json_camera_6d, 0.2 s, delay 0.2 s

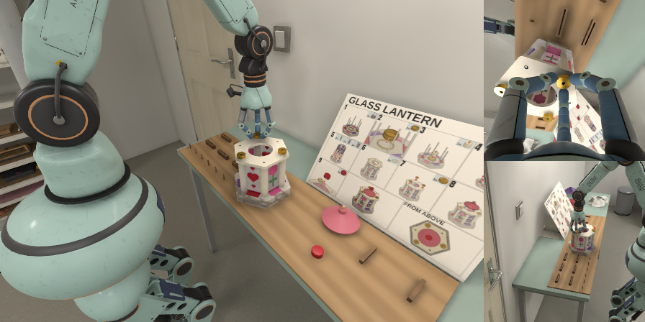R 47 -88 699, 8 81 58, 91 -30 29, 24, tips 0 -21 146, 15 9 144, -18 9 146. Base. Camera 513, -7 -81 -58
{"arm": {"position": [0.047, -0.088, 0.699], "rotation": [-0.408, -0.506, 0.760, 0.910, -0.296, 0.291], "gripper": 0.024, "thumb": [0.000, -0.021, 0.146], "index": [0.015, 0.009, 0.144], "middle": [-0.018, 0.009, 0.146]}, "base": [0.000, 0.000, 0.000]}

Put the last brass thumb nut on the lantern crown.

{"arm": {"position": [0.047, -0.088, 0.699], "rotation": [-0.980, -0.049, 0.193, 0.185, -0.579, 0.794], "gripper": 0.023, "thumb": [0.000, -0.021, 0.146], "index": [0.014, 0.008, 0.144], "middle": [-0.018, 0.009, 0.146]}, "base": [0.000, 0.000, 0.000]}
